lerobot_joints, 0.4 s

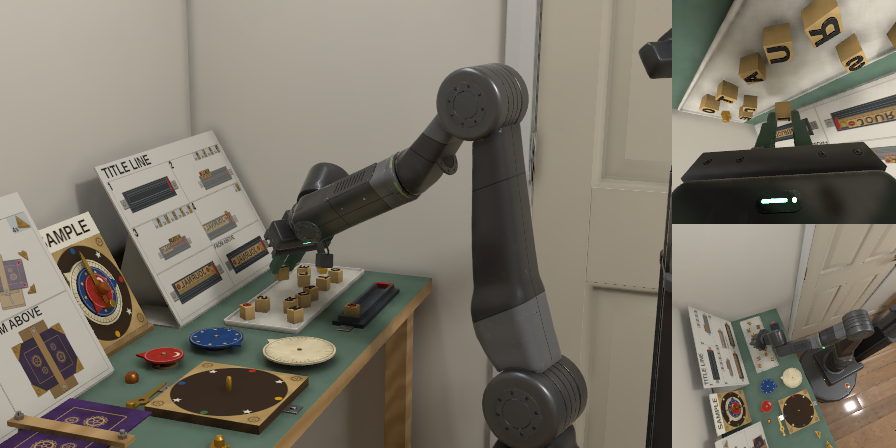R joints 21 20 97 -34 27 48, 538 -300 61, 49 -46 -74, 68 73 0, 21. Torso joints 204. Base. Camera -9 1354 584, 25 -94 -25, -97 -26 0
{"j1.pos": 20.8, "j2.pos": 20.1, "j3.pos": 97.3, "j4.pos": -34.2, "j5.pos": 26.7, "j6.pos": 48.2, "grip.pos": 19, "t1.pos": 203.7, "forward.pos": 0.0, "left.pos": 0.0, "turn_left.pos": 0.0}

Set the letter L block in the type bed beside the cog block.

{"j1.pos": 24.8, "j2.pos": 15.7, "j3.pos": 95.3, "j4.pos": -5.0, "j5.pos": 27.1, "j6.pos": 7.1, "grip.pos": 0, "t1.pos": 203.6, "forward.pos": 0.0, "left.pos": 0.0, "turn_left.pos": 0.0}
